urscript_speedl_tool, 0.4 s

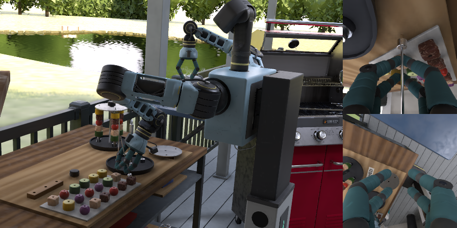R 91 300 1993, 0 100 0, 100 0 -2, 27, tips 19 -22 131, 19 22 131, -19 22 131, -19 -22 131. L -145 576 1483, -47 85 -24, 45 0 -89, 0, tips 19 6 130, 19 -1 128, -19 -5 131, -19 5 131. Base. Camera 639, 1 24 97, 100 -6 0

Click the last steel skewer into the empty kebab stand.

speedl(in_tool([0.000, 0.000, 0.000, 0.00, 0.00, 0.00]), a=5) # right
rq_move(193) # right
set_thumb([0.000, 0.000, 0.000]) # right
set_index([0.000, 0.000, 0.000]) # right
set_middle([0.000, 0.000, 0.000]) # right
set_ring([0.000, 0.000, 0.000]) # right
speedl(in_tool([0.007, -0.001, -0.006, 0.00, -0.16, -0.01]), a=5) # left
rq_move(255) # left
set_thumb([0.000, 0.000, 0.000]) # left
set_index([0.000, 0.000, 0.000]) # left
set_middle([0.000, 0.000, 0.000]) # left
set_ring([0.000, 0.000, 0.000]) # left
set_base([0.000, 0.000, 0.000])
